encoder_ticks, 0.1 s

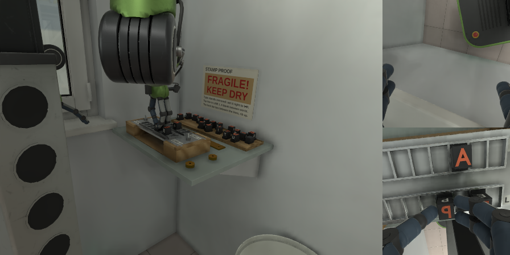R joints -23 -23 119 25 -68 134, 318 -79 83, -2 -5 -100, -43 -90 5, 20, tips 0 -19 146, 12 18 147, -12 18 147. L joints -22 -49 126 0 -97 2, 153 193 52, 32 -11 -94, -88 32 -34, 126, tips 0 75 145, 12 -74 147, -12 -74 147. Torso joints 791. Base. Camera -312 -472 309, 87 37 -31, 41 -91 4
1789,1781,3401,2338,1274,3576,20,0,-19,146,12,18,147,-12,18,147,1795,1492,3483,2053,942,2072,126,0,75,145,12,-74,147,-12,-74,147,791,0,0,2048

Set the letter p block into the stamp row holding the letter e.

1810,1786,3447,2353,1207,3543,29,0,-24,146,12,23,147,-12,24,147,1795,1492,3483,2053,942,2072,126,0,75,145,12,-74,147,-12,-74,147,791,0,0,2048
